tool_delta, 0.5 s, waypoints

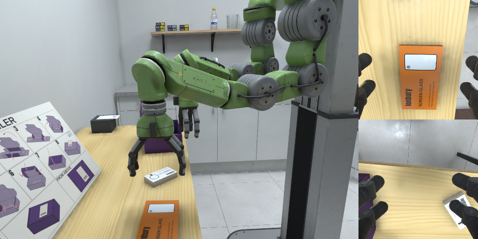R 26 281 869, 1 100 -7, 17 -7 -98, 79, tips 18 -47 147, 18 48 147, -18 48 147, -18 -48 146. L -66 288 584, 0 100 0, 100 0 -3, 110, tips 18 64 147, 18 -63 147, -18 -63 147, -18 63 147. Base. Camera 404, -1 26 97, 100 4 0

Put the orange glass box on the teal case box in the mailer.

R500500500500500500499t500500500i500500500m500500500r500500500 L427505564500500500501t500500500i500500500m500500500r500500500 B500500500
